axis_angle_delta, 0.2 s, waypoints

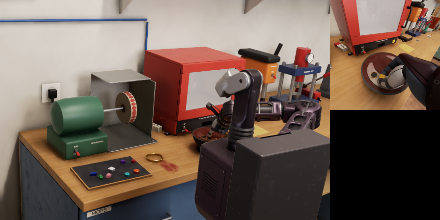R 523 -273 100, 41 28 -87, 57 -82 0, 4, tips 13 26 105, 13 50 106, 5 37 57, -8 34 51, -18 34 45. Base. Camera -725 710 733, 81 -49 -33, -49 -87 8

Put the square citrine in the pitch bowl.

position: -0.1 -0.1 -0.2; rotation: 0.06 0.03 1.00 1.0; gripper: 0.0; thumb: 0.1 0.5 -0.1; index: 0.1 -0.5 -0.2; middle: 0.0 0.0 0.0; ring: 0.0 0.0 0.0; little: 0.0 0.0 -0.1
base: 0.0 0.0 0.0
